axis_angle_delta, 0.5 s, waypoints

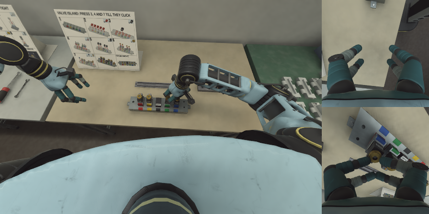R 373 -100 92, 14 7 -99, -46 89 0, 14, tips 19 -16 108, 19 15 107, -19 6 108, -19 -6 108. L 388 322 166, 0 -22 -98, -100 2 0, 58, tips 19 37 131, 19 -37 131, -19 -36 131, -19 37 131. Base. Camera 111 -4 574, 39 -4 -92, -9 -100 0

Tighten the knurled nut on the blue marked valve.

right position: -0.1 0.1 0.1; rotation: -0.01 0.01 1.00 3.3; gripper: 2.4; thumb: 0.0 -0.6 0.0; index: 0.0 0.6 0.0; middle: 0.0 0.6 0.0; ring: 0.0 -0.6 0.0
left position: 0.0 -0.1 0.0; rotation: -0.94 0.30 0.15 0.2; gripper: 5.8; thumb: 0.0 0.0 0.0; index: 0.0 0.0 0.0; middle: 0.0 0.0 0.0; ring: 0.0 0.0 0.0
base: 0.0 0.0 0.0
